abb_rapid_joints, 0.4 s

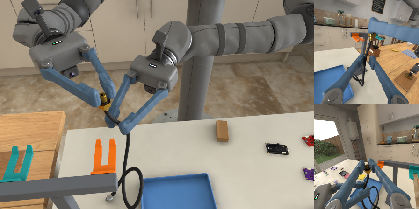R joints 50 34 -29 80 118 -45 141, 759 -165 346, 63 77 0, 77 -63 0, 11. L joints 72 5 -85 80 11 -65 101, 739 -152 249, 93 -33 -17, -33 -94 0, 16. Camera 1029 -25 622, -68 -12 -72, -17 99 0
T_ROB_R: MoveAbsJ [49.7,34.2,-28.7,79.8,117.9,-45.3,140.6], vmax, fine, tool0;
T_ROB_R: g_MoveTo 11.4;
T_ROB_L: MoveAbsJ [71.8,5.1,-85.3,80.2,11.4,-65.0,100.9], vmax, fine, tool0;
T_ROB_L: g_MoveTo 16.0;

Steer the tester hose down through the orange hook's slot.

T_ROB_R: g_MoveTo 0.0;
T_ROB_L: g_MoveTo 0.2;
